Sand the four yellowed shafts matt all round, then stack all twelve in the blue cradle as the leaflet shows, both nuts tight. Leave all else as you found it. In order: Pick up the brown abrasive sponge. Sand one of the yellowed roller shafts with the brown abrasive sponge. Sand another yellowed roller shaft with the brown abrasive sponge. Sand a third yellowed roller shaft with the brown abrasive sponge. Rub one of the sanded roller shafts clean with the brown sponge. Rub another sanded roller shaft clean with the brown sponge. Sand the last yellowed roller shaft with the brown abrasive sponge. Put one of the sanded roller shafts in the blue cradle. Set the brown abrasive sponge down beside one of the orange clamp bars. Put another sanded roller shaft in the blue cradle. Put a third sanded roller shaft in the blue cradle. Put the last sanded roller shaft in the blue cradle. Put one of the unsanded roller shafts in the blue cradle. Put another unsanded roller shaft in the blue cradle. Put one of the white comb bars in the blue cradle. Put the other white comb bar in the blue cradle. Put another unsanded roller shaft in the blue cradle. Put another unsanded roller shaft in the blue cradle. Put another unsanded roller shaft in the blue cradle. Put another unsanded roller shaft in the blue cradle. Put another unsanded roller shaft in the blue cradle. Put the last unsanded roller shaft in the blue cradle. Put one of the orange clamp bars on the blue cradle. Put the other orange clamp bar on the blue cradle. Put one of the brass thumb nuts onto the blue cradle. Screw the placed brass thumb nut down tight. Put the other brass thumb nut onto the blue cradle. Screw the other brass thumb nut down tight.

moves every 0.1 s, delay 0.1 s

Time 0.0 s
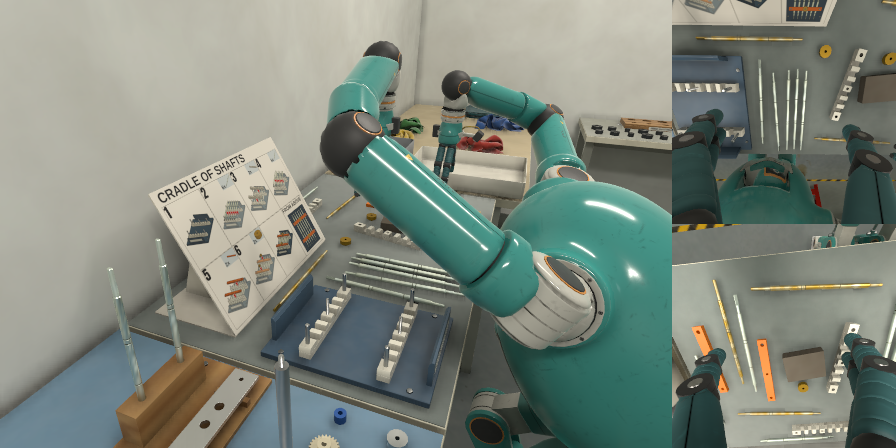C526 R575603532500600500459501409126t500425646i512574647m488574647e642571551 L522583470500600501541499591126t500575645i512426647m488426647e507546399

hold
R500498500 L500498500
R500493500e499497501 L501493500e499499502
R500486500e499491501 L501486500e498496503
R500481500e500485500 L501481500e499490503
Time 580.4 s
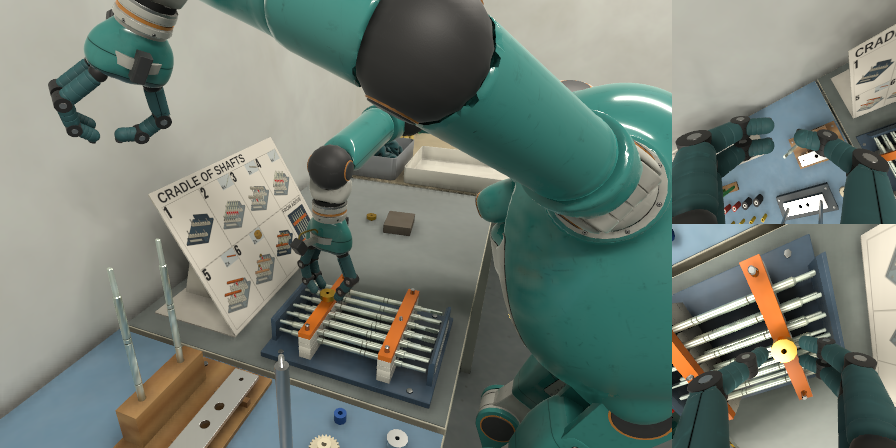C526 R500618416500600500416500555033t500474645i512524646m488524646e537551480 L430539380449585510570535562019t500518629i512483631m488483630e516510329

R500500500501445500500
R500500500501444500500
R500499500500444499500e500499499
R500500500500445499500
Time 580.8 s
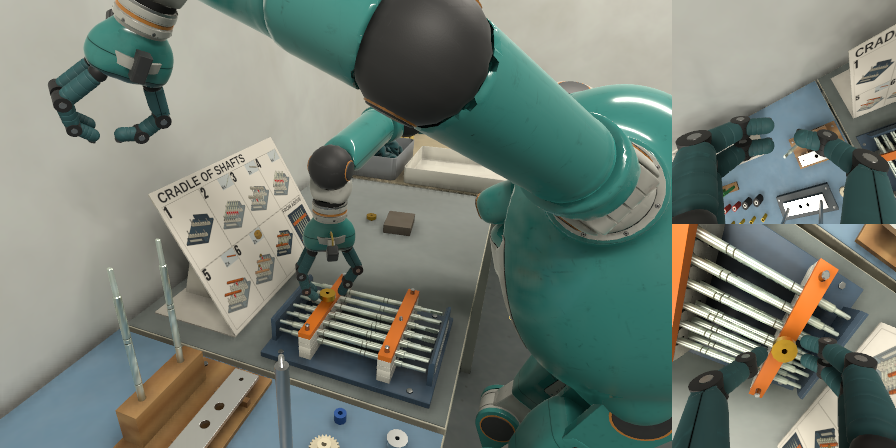C526 R500618416500600500406500465036t500473645i512526647m488526647e537552481 L430538380449585510570535562019t500518629i512483631m488483630e516510329

R499500500501445500500
R500501500501445500500
R500500499501445499500e500498499
R500500500501445499500
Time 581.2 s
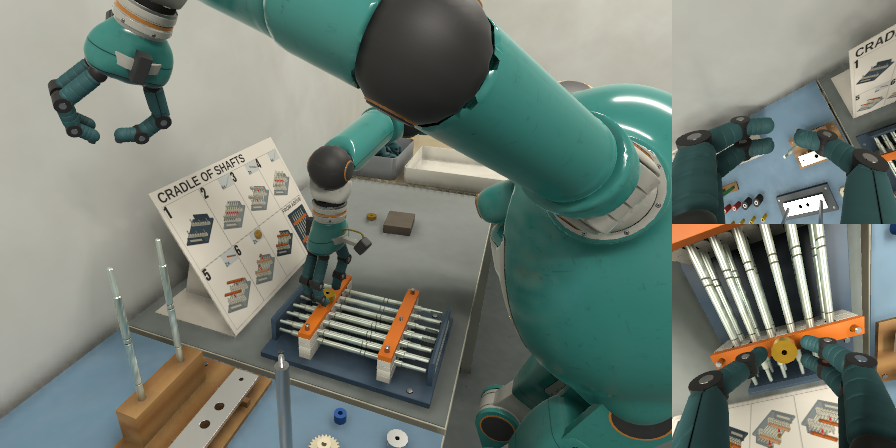C526 R500619416500600500462500408036t500473645i512526647m488526647e537552481 L430539380449585510570535562019t500518629i512483631m488483630e516510329

R500499500501444500500
R500500500500444500500
R500500500501445499500e501499500
R500500500501445499500
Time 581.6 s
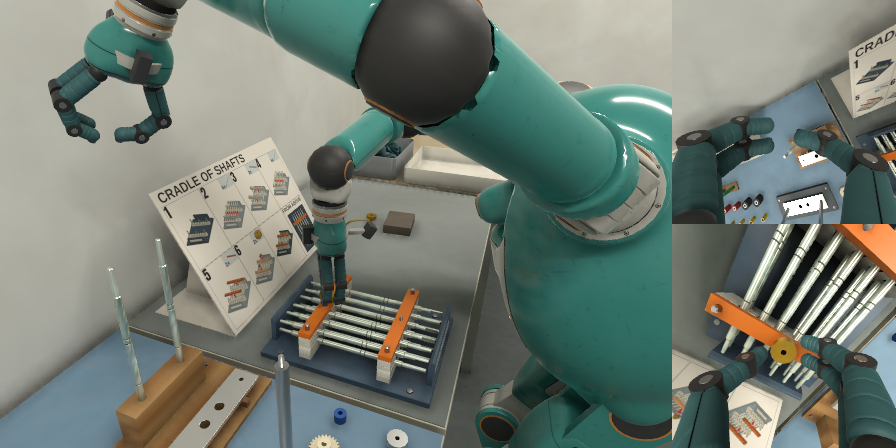C526 R499618416500600500542500409036t500473645i512526647m488526647e537552481 L430538380449585510570535562019t500518629i512483631m488483630e516510329

R500500500501445500500
R500501500501445500500e500499501
R500500500501444500500
R500499500501445499500
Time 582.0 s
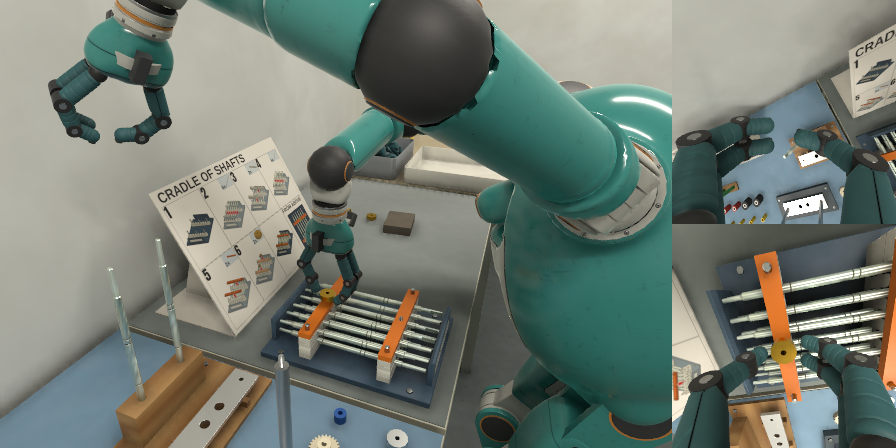C526 R499619416500600500596500470036t500473645i512526647m488526647e537552481 L430539380449585510570535562019t500518629i512483631m488483630e516510329

R500499500501445499500
R500500500500445499500e500499500
R500501500500445500500
R500500500501448500500
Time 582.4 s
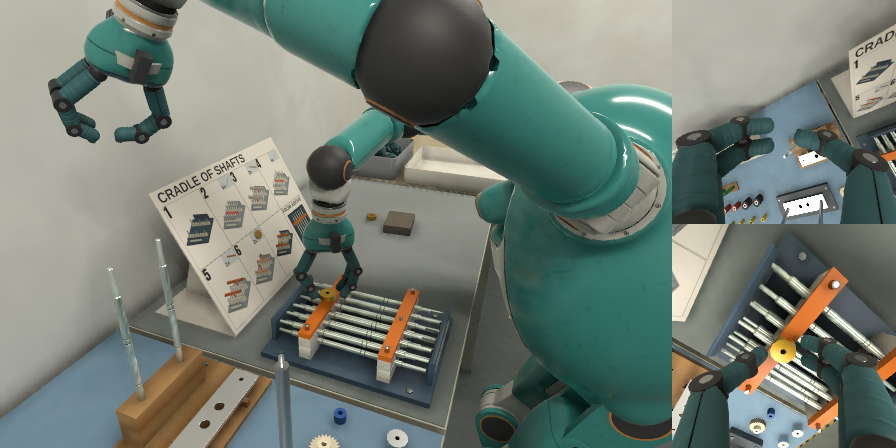C526 R499618416500600500587500550036t500473645i512526647m488526647e537552481 L430538380449585510570535562019t500518629i512483631m488483630e516510329

R501502500501467500500
R500503500500488500500
hold
hold
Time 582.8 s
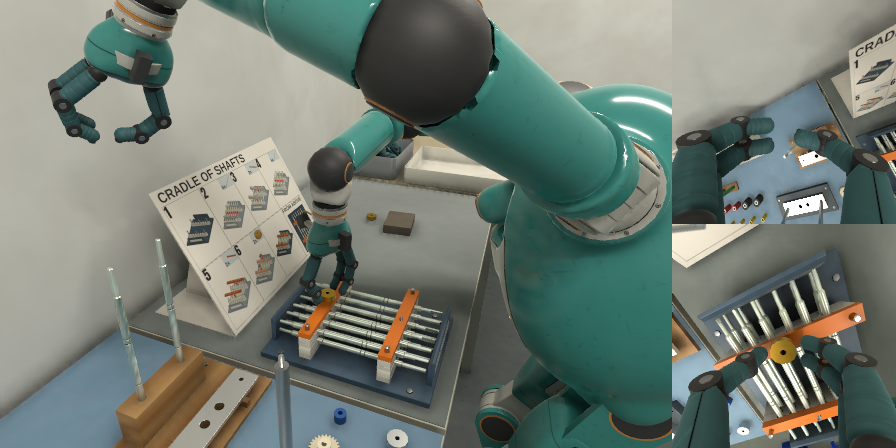C526 R499619416500600500568500573036t500473645i512526647m488526647e537553481 L430539380449585510570535562019t500518629i512483631m488483630e516510329

hold
R500501500t500508500i500491500m500491500
R500502500t500504499i500496499m500496499
Rt500514496i500488497m500488497
R500501500500504500500t500499500i500494500m500494500
R500501500500524500500t500499501i500496501m500496501e500498499
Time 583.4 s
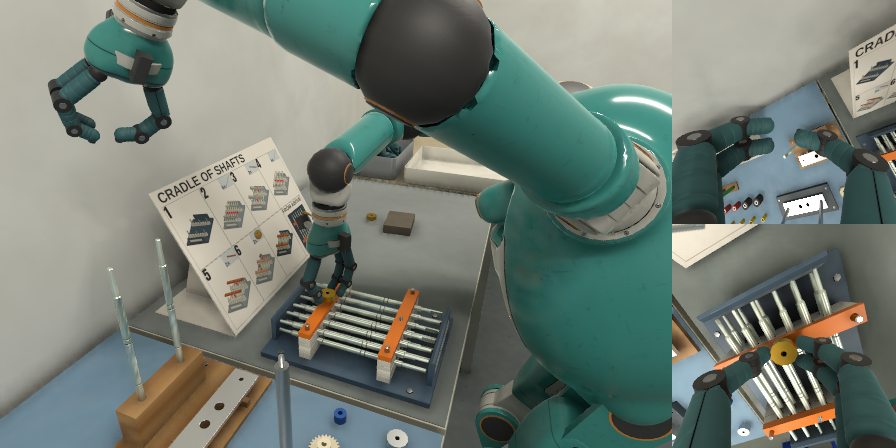C526 R499620416500600500569500572023t500479645i512519646m488519646e537553481 L430539380449585510570535562019t500518629i512483631m488483630e516510329

R501500501500546500500t500506498i500497499m500497499
R500500500499556500500t500521492i500488495m500488495
R500500499499558501500t500532484i500480490m500479490e500499500
R500500500499558501500t500531484
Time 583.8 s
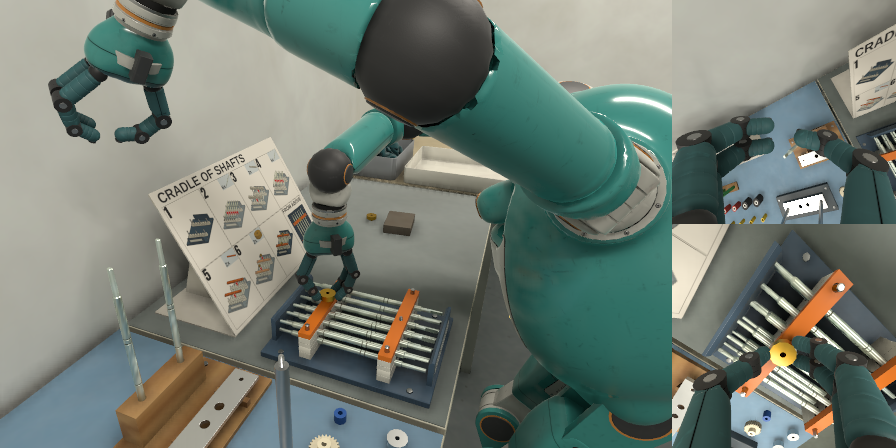C526 R499620416500600500599500514020t500479645i512516646m488517646e537553480 L430539380449585510570535562019t500518629i512483631m488483630e516510329

R501499500499558500500t500531484i500478490m500478490
R501499500499558500500t500530485i500479491e500499500
R501499500500559500500
R501499500500558501500
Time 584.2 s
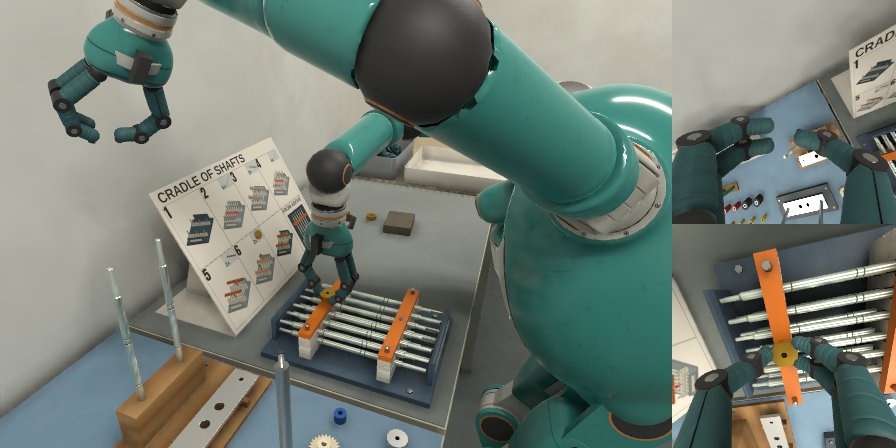C526 R499620416500600500575500434019t500480644i512516646m488517646e537553480 L430538380449585510570535562019t500518629i512483631m488483630e516510329

R501499500499558501500e500498500
R501499500499559501500
R501499500499559500500
R500499500499558500500e499499500
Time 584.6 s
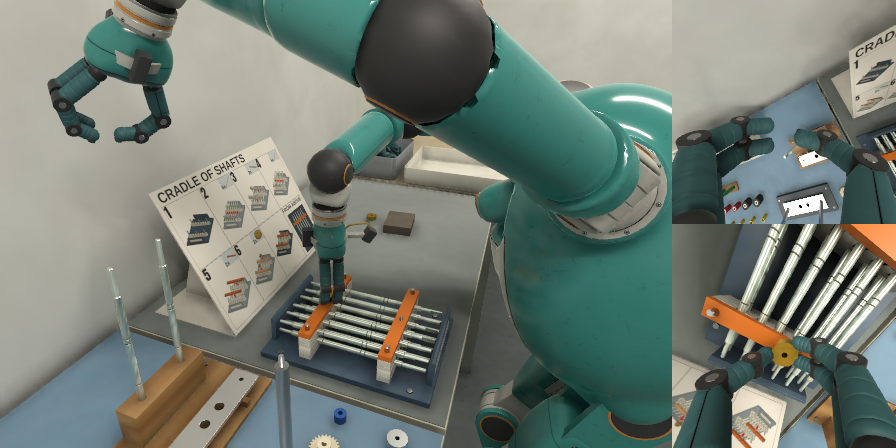C526 R499620416500600500508500400019t500481644i512516646m488517646e537553481 L430538380449585510570535562019t500518629i512483631m488483630e516510329

R500499500500558501500
R500499500500558501500t500528486
R500499500499558500500e500499500
R500499500499559500500
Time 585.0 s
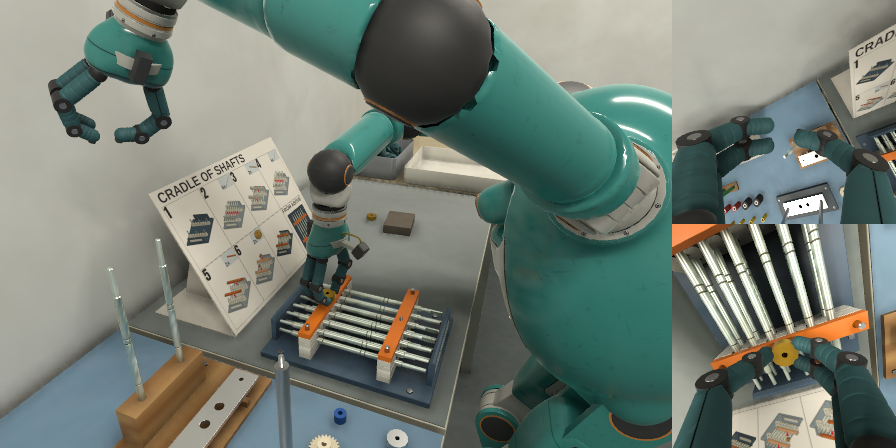C526 R499620416500600500422500437019t500481644i512517646m488517646e537553480 L430538380449585510570535562019t500518629i512483631m488483630e516510329

R500499500499559501500
R500499500500558501500e500498500
R500499500499558500500
R500499500499558500500
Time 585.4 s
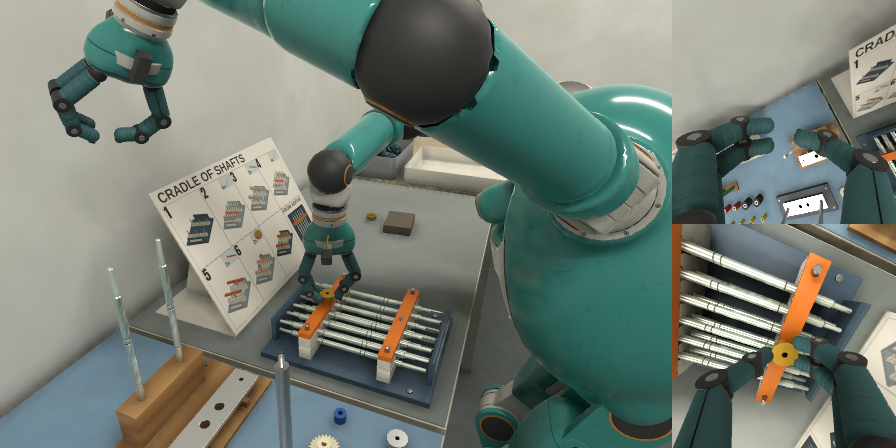C526 R499620416500600500402500519019t500481644i512517646m488517646e537553480 L430539380449585510570535562019t500518629i512483631m488483630e516510329

R500499501499558501500e500498500
R500499501500558501500
R500499501500558500500
R500499501499559500500e500499500
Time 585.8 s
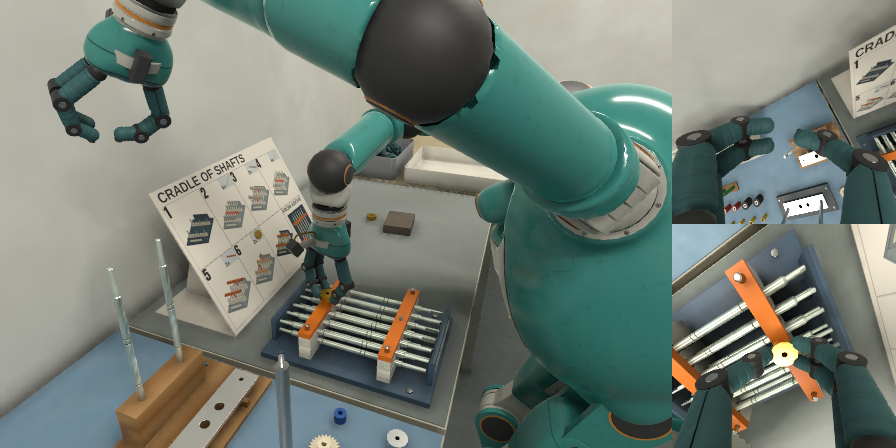C526 R499620416500600500451500587019t500481644i512517646m488517646e537553480 L430538380449585510570535562019t500518629i512483631m488483630e516510329

R501499501499555501500
R501499501500534500500
R501499501500512500500i500479491m500479491
R501499501500502500500
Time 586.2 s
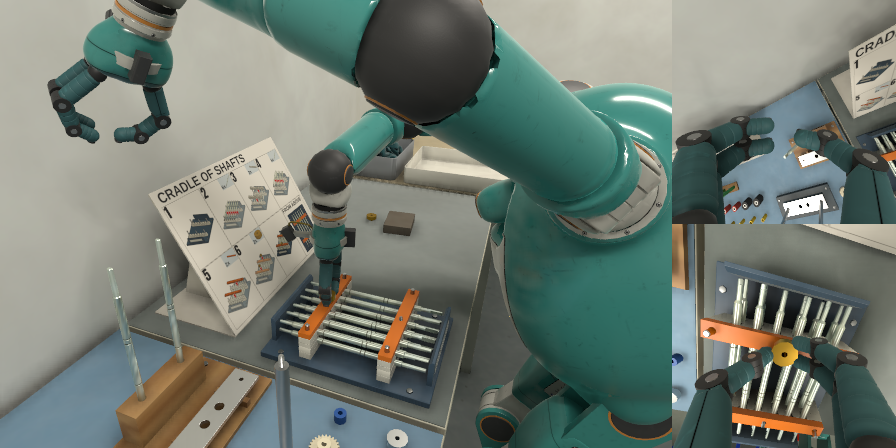C526 R499620416500600500511500599019t500480644i512516646m488516646e537553480 L430539380449585510570535562019t500518629i512483631m488483630e516510329

hold
Rt500522491i500484494m500484494
R501498501t500508497i500494498m500494498
R501497501500496500500t500499500i500501500m500501500
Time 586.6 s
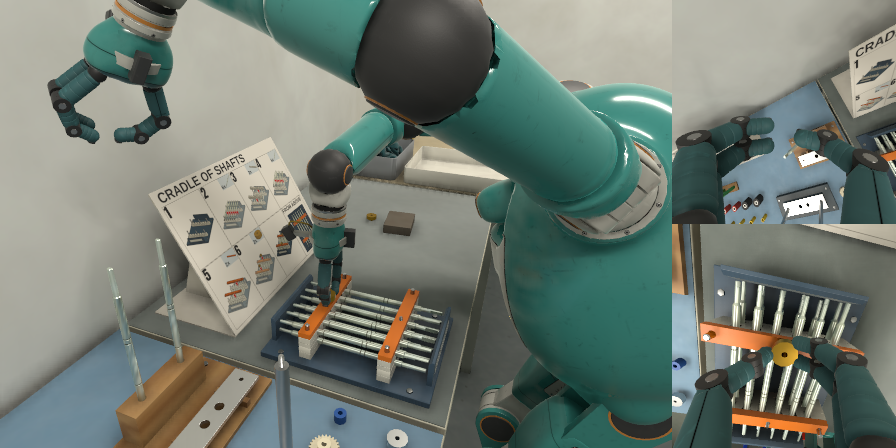C526 R499620416500600500513500599020t500480645i512517646m488517646e537553480 L430539380449585510570535562019t500518629i512483631m488483630e516510329

R501496500500484500500t500498500i500502500m500502500
R500495500501469500500t500498500i500503500m500503500
R500497500501456500500t500497500i500504500m500504500
R500499500501449499500t500495500i500506500m500507500e499497499
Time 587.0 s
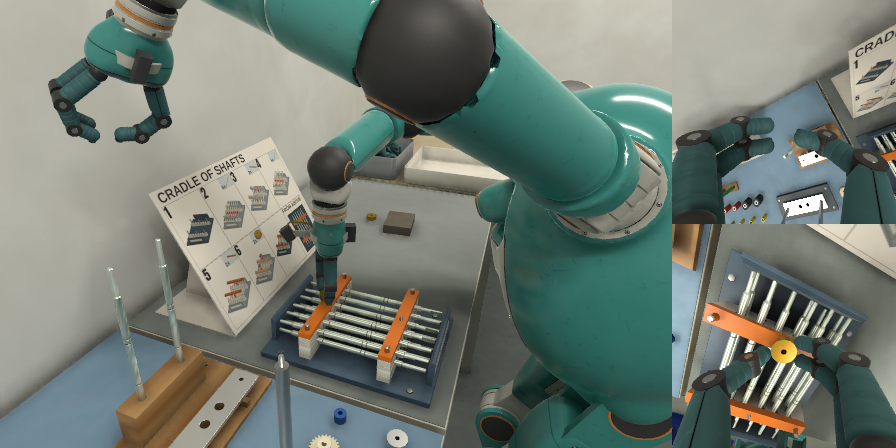C526 R499618416500600500472500596026t500476645i512520646m488520646e537552481 L430538380449585510570535562019t500518629i512483631m488483630e516510329

R500501500501446499500t500497500
R500500500501445499500
R500499500500444500500
R500500500500444500500i500501500e500498500
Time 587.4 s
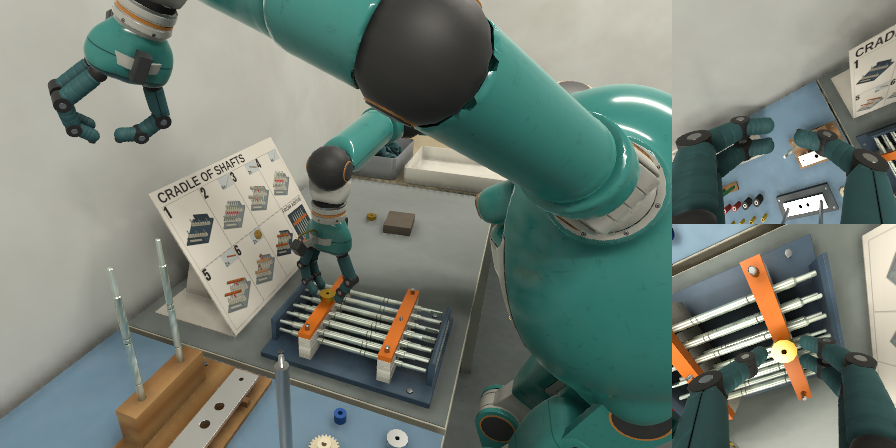C526 R499618416500600500416500554035t500473645i512525646m488525646e537552480 L430538380449585510570535562019t500518629i512483631m488483630e516510329

R500500500501445499500
R500500500501445499500
R500501500501445500500
R500500500501444500500e500499501
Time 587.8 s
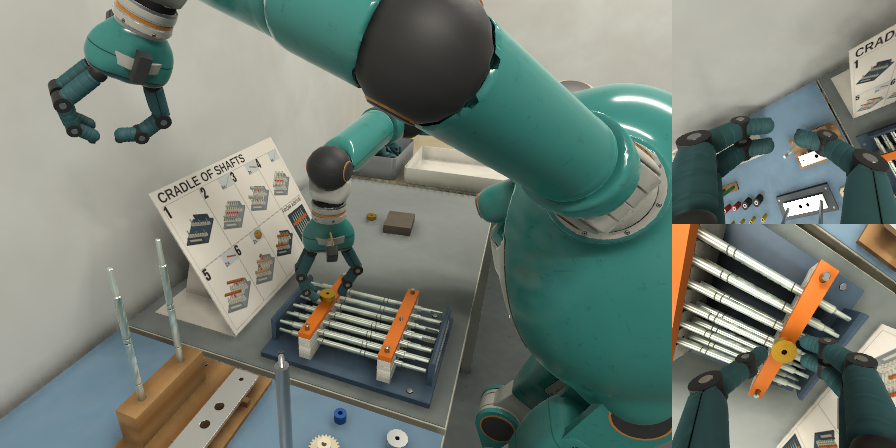C526 R499619416500600500403500474035t500473645i512526646m488526646e537552480 L430539380449585510570535562019t500518629i512483631m488483630e516510329

R500500500501445499500
R500500500501445499500
R500499500500445499500e500499501
R500500500500444500500
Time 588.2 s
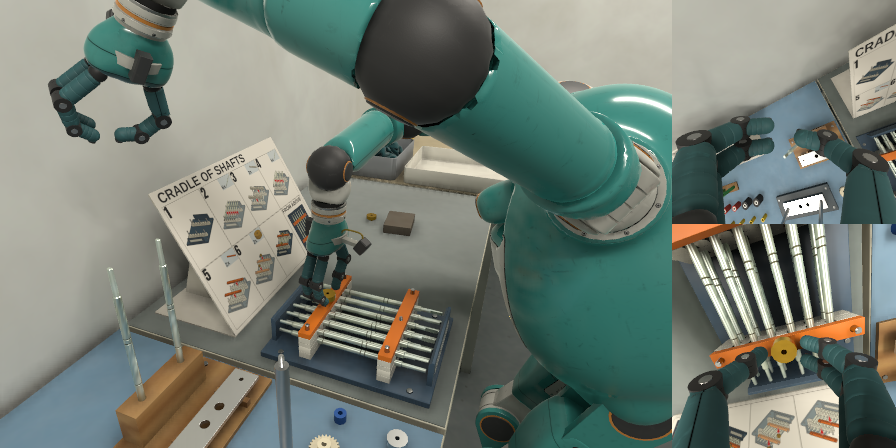C526 R499619416500600500453500412035t500473645i512526646m488526646e537553480 L430538380449585510570535562019t500518629i512483631m488483630e516510329

R500500500501444500500
R500500500501445500500
R500500500501445499500e500498499
R500500500501445499500
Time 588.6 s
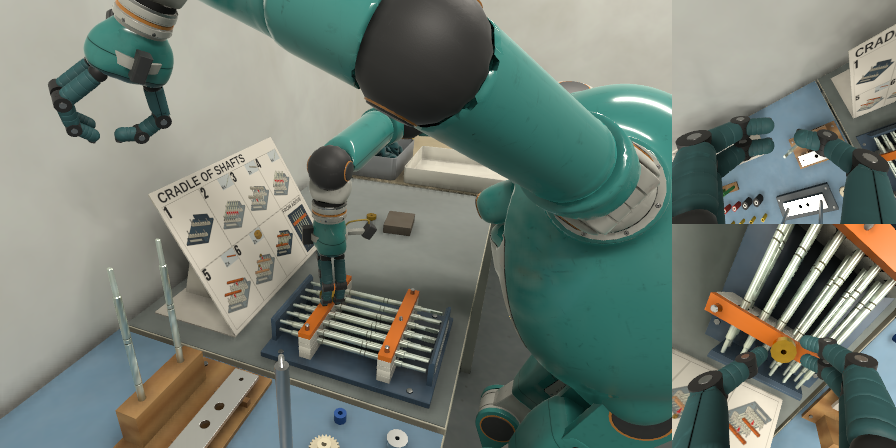C526 R499619416500600500534500406035t500473645i512526646m488526646e537553481 L430538380449585510570535562019t500518629i512483631m488483630e516510329

R500500500501444500500
R500500500500444500500
R500500500501445499500e501498500
R500500500501445499500
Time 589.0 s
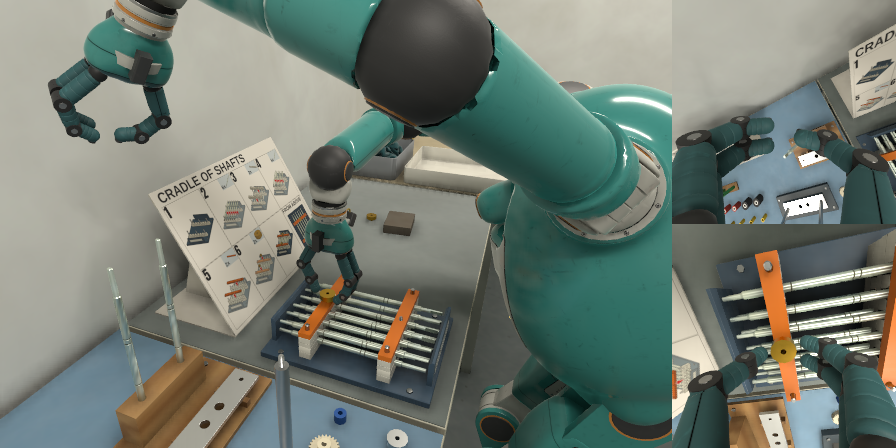C526 R499619416500600500596500471035t500473645i512526646m488526646e537553480 L430538380449585510570535562019t500518629i512483631m488483630e516510329

R500500500501445500500
R500501500500445500500
R500500500500445500500e500498500
R500500500501448500500
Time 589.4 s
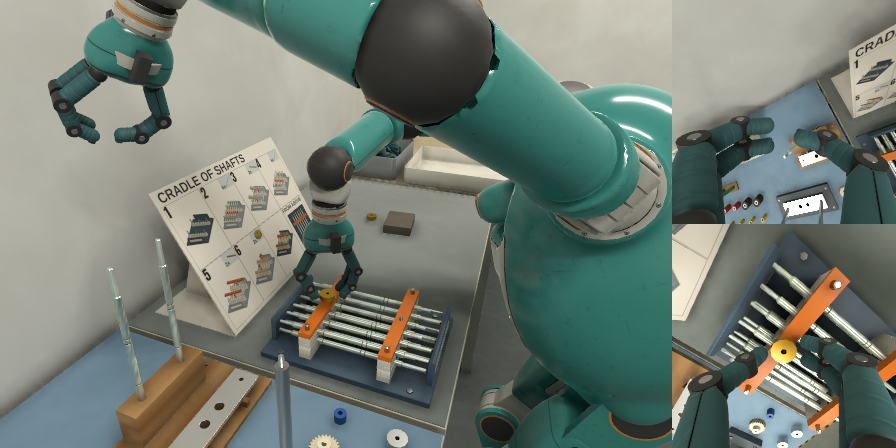C526 R499619416500600500586500551035t500473645i512526646m488526646e537553481 L430539380449585510570535562019t500518629i512483631m488483630e516510329

R500501500501468500500
R500504500500488499500
R500502500500498500500
hold
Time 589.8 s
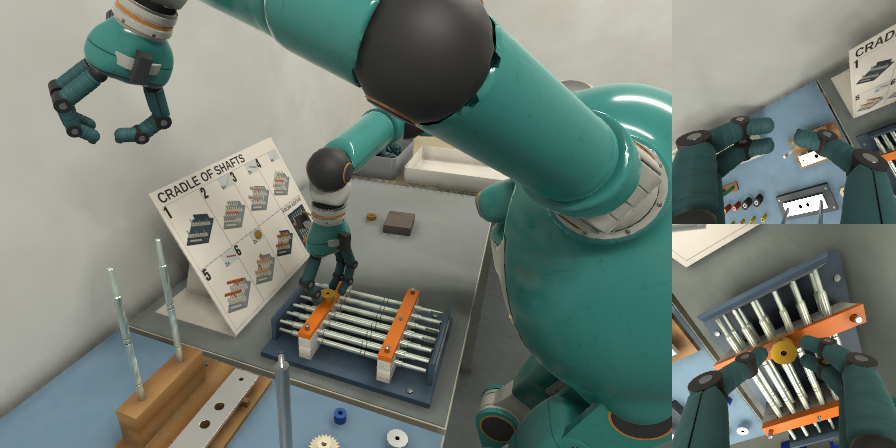C526 R499619416500600500568500574035t500473645i512526646m488526646e537553480 L430539380449585510570535562019t500518629i512483631m488483630e516510329

hold
hold
R500501500t500503500i500496500m500497500
Rt500510500i500490500m500490500
R500501500t500507498i500494499m500495499
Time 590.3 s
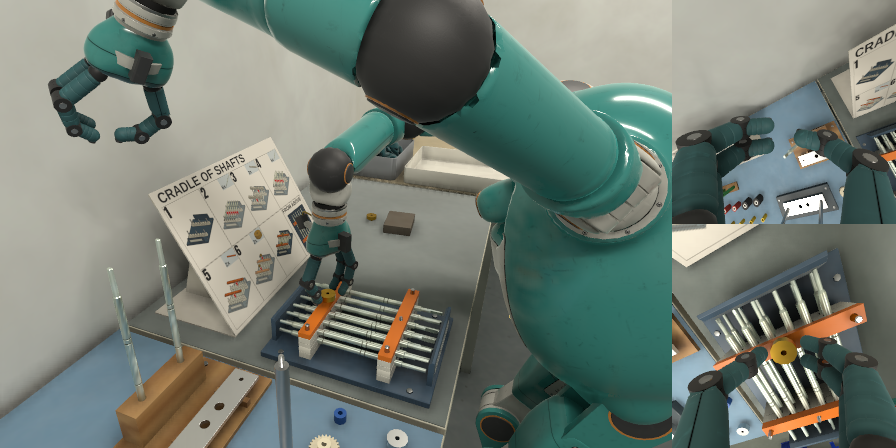C526 R499620416500600500568500573033t500475645i512524646m488525646e537553480 L430538380449585510570535562019t500518629i512483631m488483630e516510329

R500501500500504500500t500501500i500498500m500498500
R500501500500524500500t500498500i500496500m500496500
R500500500499546500500i500501501m500497501e499499500
R500500500499556500500i500501500
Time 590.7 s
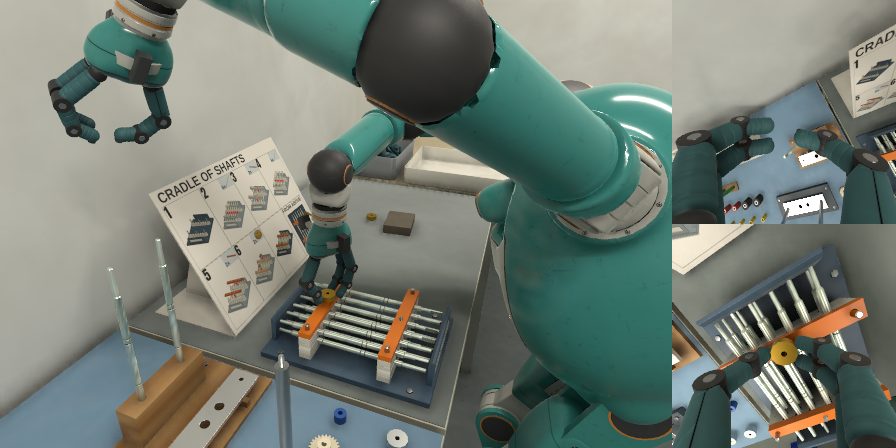C526 R499620416500600500584500555025t500477645i512519647m488519646e537553480 L430538380449585510570535562019t500518629i512483631m488483630e516510329

R500500500499558501500t500506498i500495498m500497499
R500500500499558501500t500519493i500485495m500487495e500499500
R500500501500558500500t500530486i500476490m500478490
R500499500499558500500t500531484i500476490m500477489
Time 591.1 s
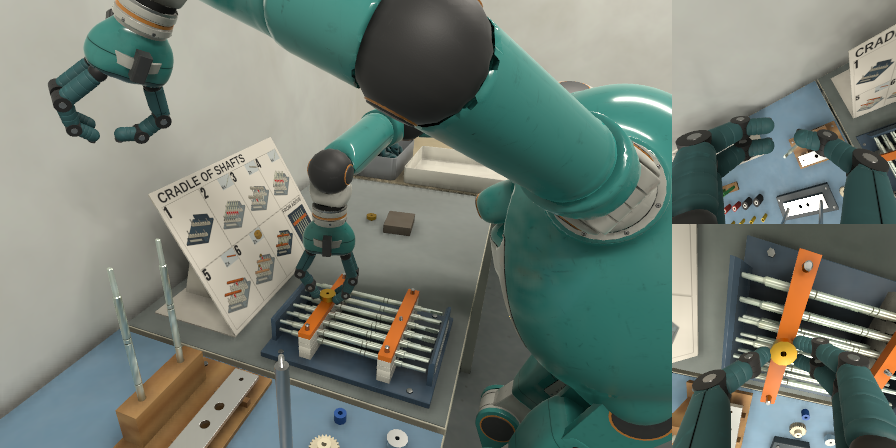C526 R499620416500600500596500472021t500479645i512517646m488516646e537553480 L430538380449585510570535562019t500518629i512483631m488483630e516510329

R500500500499558500500t500531484i500476489m500476489e500500500
R501499500499558500500m500477490
R501499500500558501500t500529485
R501499500500558501500e500499500
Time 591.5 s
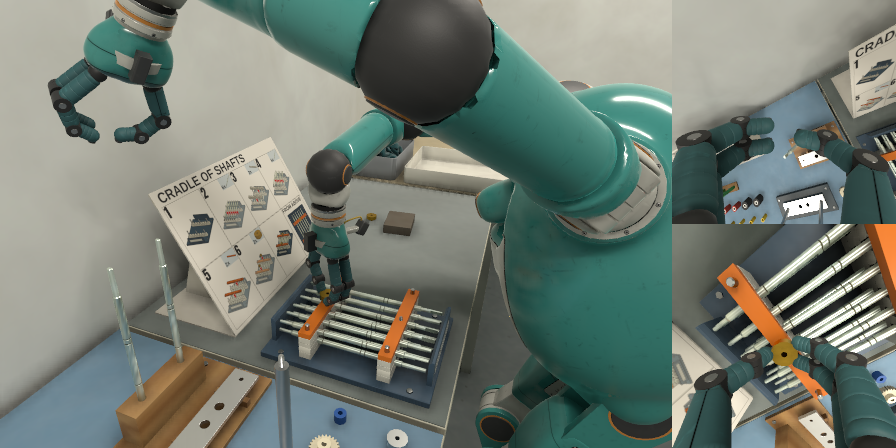C526 R499620416500600500540500408019t500480644i512516646m488516646e537554480 L430539380449585510570535562019t500518629i512483631m488483630e516510329

R501499500499558500500
R500499500499559500500
R500499500499559501500e500498500
R501499500500558501500
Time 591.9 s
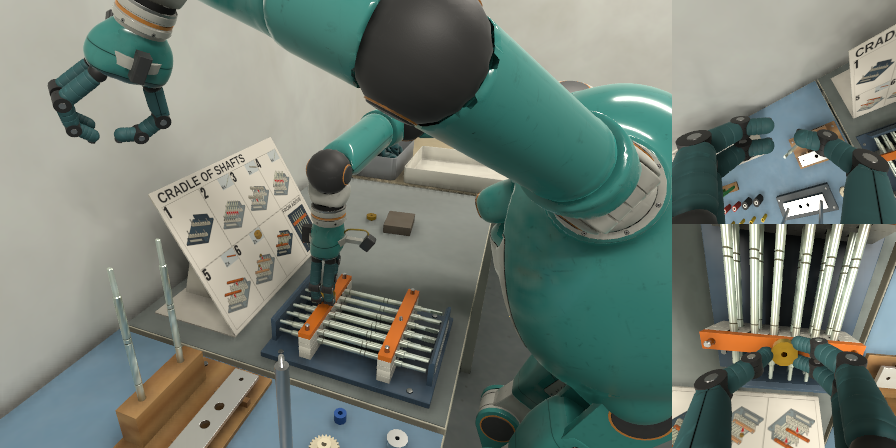C526 R499620416500600500456500410019t500480644i512516646m488516646e537554480 L430539380449585510570535562019t500518629i512483631m488483630e516510329

R500499500499558500500
R500499500499558500500e499499500
R500499500499558501500
R500499500500558501500
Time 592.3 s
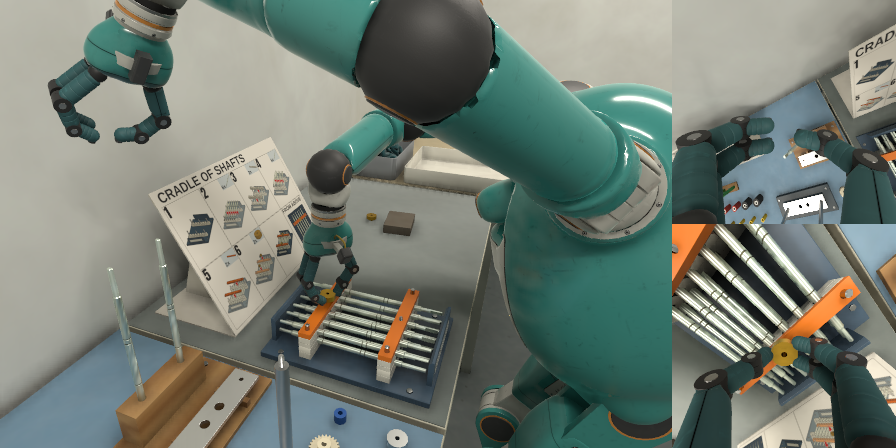C526 R499620416500600500403500475019t500480644i512516646m488516646e537553481 L430539380449585510570535562019t500518629i512483631m488483630e516510329

R500499500499559500500e500499499
R500499500499558500500
R500499500499558501500
R500499500500559501500
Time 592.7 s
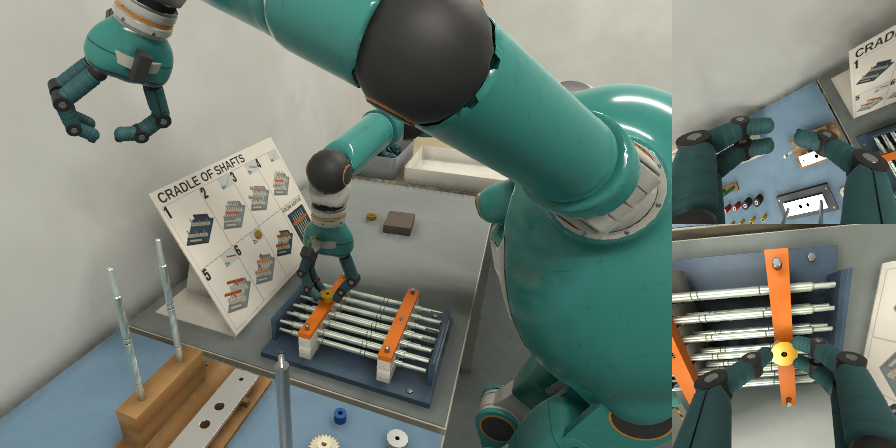C526 R499620416500600500419500558019t500480644i512516646m488516646e537554481 L430538380449585510570535562019t500518629i512483631m488483630e516510329

R500499500500558500500e500498499
R500499500499558500500
R500499500499554501500t500528486i500477490m500478490
R500499500500534501500
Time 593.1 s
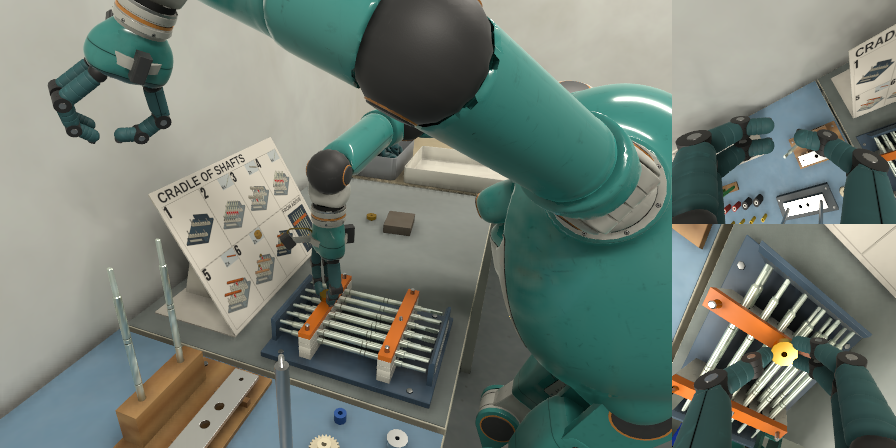C526 R499620416500600500491500600019t500480644i512516646m488516646e537554481 L430539380449585510570535562019t500518629i512483631m488483630e516510329

R500499500500513500500
hold
hold
hold
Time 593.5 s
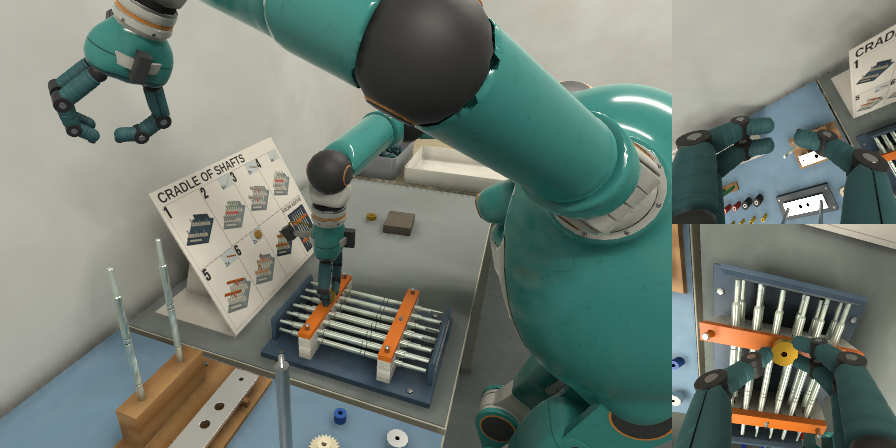C526 R499620416500600500512500599019t500480644i512516646m488516646e537554480 L430539380449585510570535562019t500518629i512483631m488483630e516510329

hold
hold
R500498500
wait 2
Rt500515495i500488496m500488496
R500497500500497500500t500499500i500499500m500499500
R501495500500484500500t500498500i500501500m500501500
R501495500500469500500t500498500i500502500m500503500e500493501
R501496499501455500500t500498499i500503499m500504499
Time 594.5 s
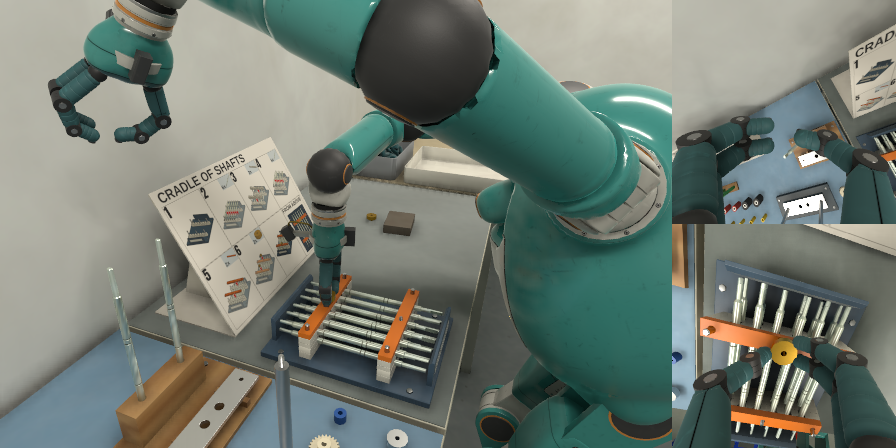C526 R499619416500600500502500600023t500477645i512518647m488517647e537554481 L430538380449585510570535562019t500518629i512483631m488483630e516510329

R501499499501446500500t500496500i500506500m500508500
R501502500501442499500t500497500i500506500
R500501501501440499500t500498501
R500500500501440499500t500499501e500498500
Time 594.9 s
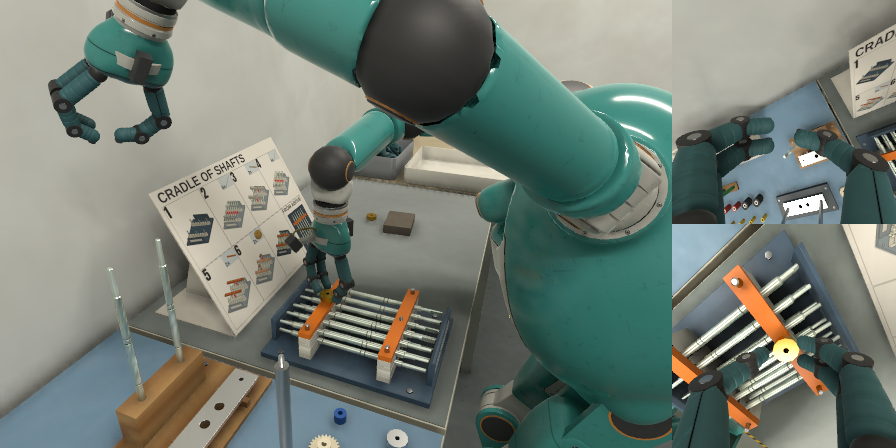C526 R500619416500600500425500566033t500474645i512524646m488524646e537553481 L430539380449585510570535562019t500518629i512483631m488483630e516510329

R500500500500440499500i500501500
R500499500500441500500i500501500
R500500500501441500500e500498500
R500500500501440500500
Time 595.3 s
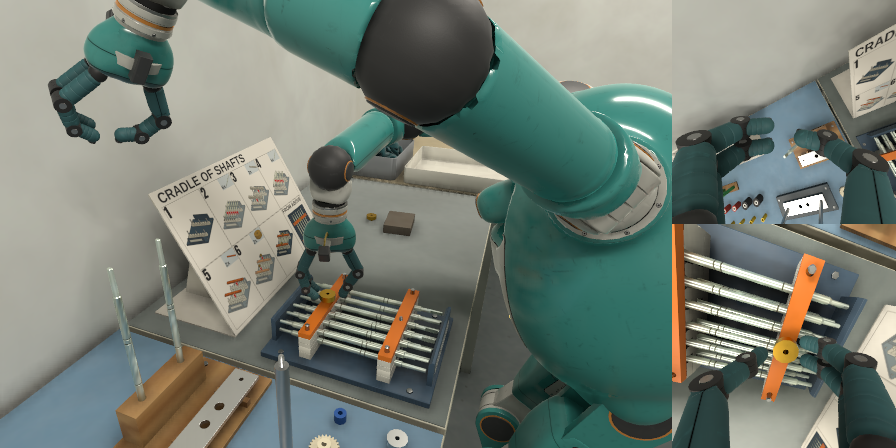C526 R500618416500600500402500482035t500473645i512525646m488526646e537553481 L430539380449585510570535562019t500518629i512483631m488483630e516510329

R500500500501440499500
R500500501501441499500
R499500500501440500500e500498500
R500500500501440500500
